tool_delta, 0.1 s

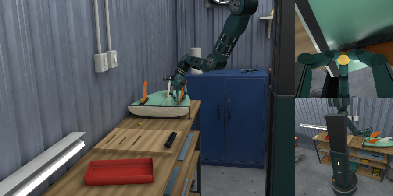R 170 471 1984, -1 100 2, 88 0 47, 19, tips 0 -18 151, 15 9 152, -16 9 152. Base. Camera 587, -1 22 97, 100 4 0

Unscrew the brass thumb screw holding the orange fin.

R500501499500502445485t500510496i487492493m513492493 B500500500
